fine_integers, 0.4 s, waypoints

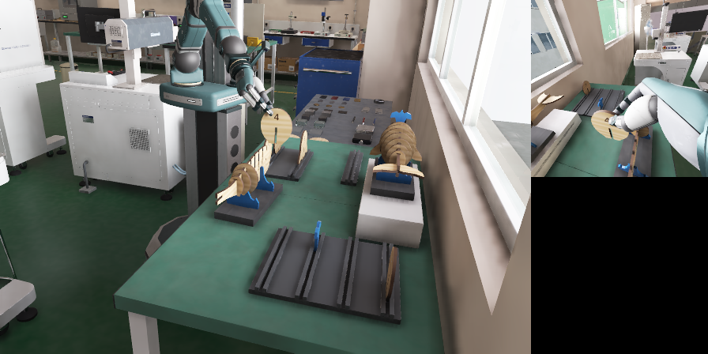R 481 673 266, -15 71 -69, 98 20 0, 0, tips 15 38 125, 16 55 126, 6 45 65. Base. Camera 1402 1234 541, -78 -48 -40, -54 84 3
48134,67298,26612,-15435,-18879,-6533,0,1527,3823,12461,1611,5471,12599,639,4511,6477,0,0,0

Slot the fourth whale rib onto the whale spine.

54312,63166,24812,-16400,-18221,-7056,0,1675,4531,12256,1720,4735,12374,640,4509,6460,1,0,-6
